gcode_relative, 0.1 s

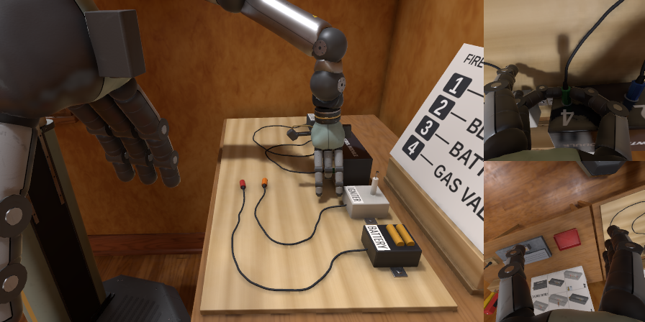R 497 -407 315, 0 0 -100, 0 100 0, 126, tips 0 -75 145, 23 74 147, 0 74 147, -23 74 147. L 655 200 32, 8 1 -100, -9 100 0, 8, tips 0 16 128, 23 -78 145, 0 -10 129, -23 -78 145. Base. Camera 652 -559 452, -25 85 -46, 96 27 -3

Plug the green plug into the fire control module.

T2 G91 G1 X-0.2 Y1.9 Z0.1 A0.0 B0.0 C0.0 S0.0
T2 M100 (thumb) 0.0 11.0 5.0
T2 M100 (middle) 0.0 -15.0 10.0
